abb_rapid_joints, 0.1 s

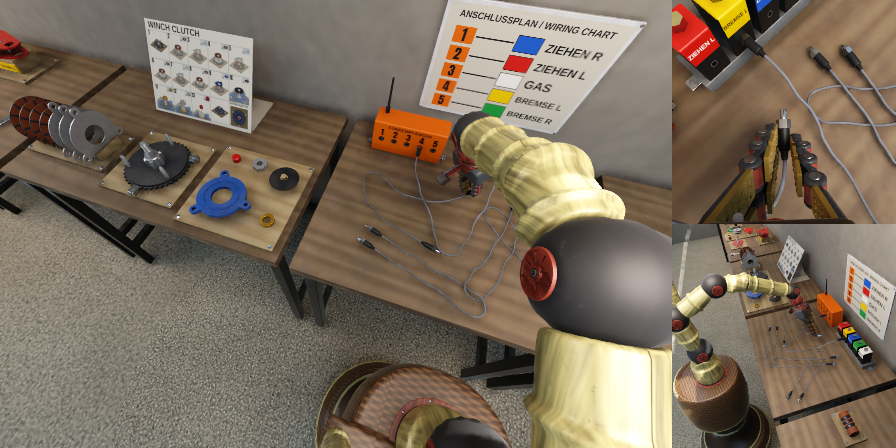R joints -14 -9 65 64 -29 49 73, 663 51 91, 33 -29 -90, -67 -74 0, 13. Torso joints 83. Base. Camera 40 218 740, 48 20 -85, 38 -93 0
MoveAbsJ [-13.6,-9.0,64.5,63.6,-28.6,49.0,72.7], vmax, fine, tool0;
g_MoveTo 12.5;
Set_torso [83.3];
Set_base [0.0,0.0,0.0];

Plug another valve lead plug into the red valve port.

MoveAbsJ [-11.5,-8.4,63.0,64.2,-25.1,44.8,60.4], vmax, fine, tool0;
g_MoveTo 0.0;
Set_base [0.2,0.0,0.0];
